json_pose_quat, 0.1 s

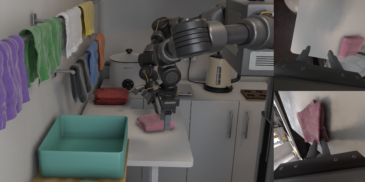R 418 -67 36, -25 66 -71, 25 -66 -71, 16. L 411 225 112, 2 -21 -98, 14 -97 21, 60. Base. Camera 497 1540 645, 2 -95 -30, -100 -2 1
{"right": {"position": [0.418, -0.067, 0.036], "rotation": [0.376, -0.909, -0.166, 0.069], "gripper": 0.016}, "left": {"position": [0.411, 0.225, 0.112], "rotation": [0.104, 0.992, 0.071, 0.005], "gripper": 0.060}, "base": [0.000, 0.000, 0.000]}

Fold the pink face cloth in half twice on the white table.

{"right": {"position": [0.417, -0.065, 0.041], "gripper": 0.021}, "left": {"position": [0.410, 0.225, 0.112]}}
